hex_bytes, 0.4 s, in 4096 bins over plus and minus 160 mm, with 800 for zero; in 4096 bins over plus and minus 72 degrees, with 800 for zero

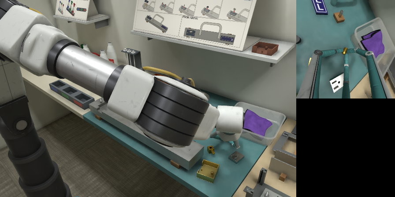R 274 657 721, 22 79 58, 97 -14 -18, 12, tips 0 -16 200, 10 6 200, -7 7 201. Base. Camera 672, -4 52 85, 100 8 0

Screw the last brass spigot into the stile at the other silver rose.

86A81B76E800800800FFF8007A981D800800800800800800800800800
